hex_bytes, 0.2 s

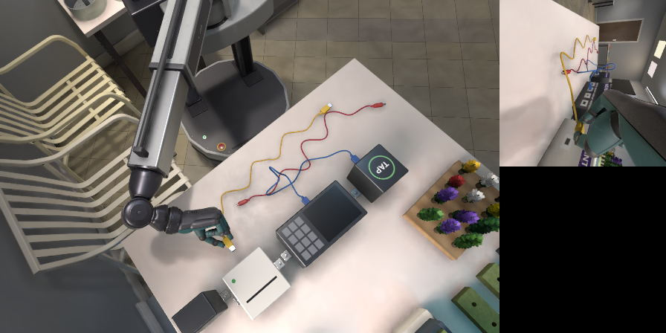R -153 827 91, 48 64 -61, 78 0 62, 0, tips 14 37 122, 16 64 123, 7 33 70, -8 29 64, -17 31 56. Base. Camera 906, -10 94 33, 99 10 0

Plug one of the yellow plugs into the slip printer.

81C8048877EA82381BFFF800800800800800800800800800800800800800800800800800800
